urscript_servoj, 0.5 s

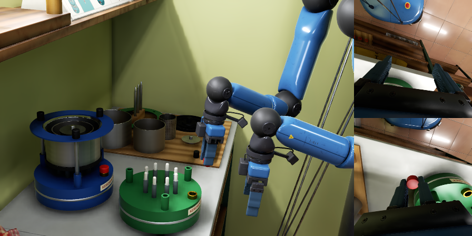R joints -40 8 106 -3 -110 22, 401 37 116, 9 2 -100, -29 96 -1, 26. L joints 6 -25 135 0 -106 -6, 281 235 100, 6 0 -100, 0 100 0, 94. Torso joints 731. Base. Camera 429 1271 719, 5 -93 -36, -100 -8 5
servoj([-0.6907, 0.1390, 1.8585, -0.0441, -1.9198, 0.3825]) # right
rq_move(184) # right
servoj([0.0993, -0.4441, 2.3572, 0.0036, -1.8548, -0.1016]) # left
rq_move(0) # left
set_torso([0.731])
set_base([0.000, 0.000, 0.0000])

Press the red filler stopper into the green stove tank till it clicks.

servoj([-0.8452, 0.4196, 1.5282, -0.0319, -1.8631, 0.3333]) # right
rq_move(255) # right
